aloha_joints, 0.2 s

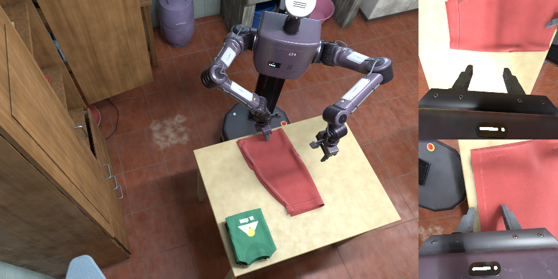R joints 99 18 -128 114 -38 -8 60, 355 12 804, 2 29 -96, 87 48 16, 52. L joints 132 33 -131 87 -77 34 75, 541 245 1062, 0 -1 -100, -87 -49 0, 60. Torso joints 712. Base. Camera 1326 -159 2505, -46 -7 -89, -21 98 3
[2.301, 0.582, -2.280, 1.524, -1.339, 0.600, 1.308, 0.55, 1.720, 0.310, -2.229, 1.993, -0.660, -0.134, 1.044, 0.47, 0.712, 0.000, 0.000, 0.000]

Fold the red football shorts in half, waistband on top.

[2.301, 0.582, -2.280, 1.524, -1.339, 0.600, 1.308, 0.55, 1.713, 0.305, -2.230, 1.987, -0.657, -0.137, 1.042, 0.47, 0.712, 0.000, 0.000, 0.000]
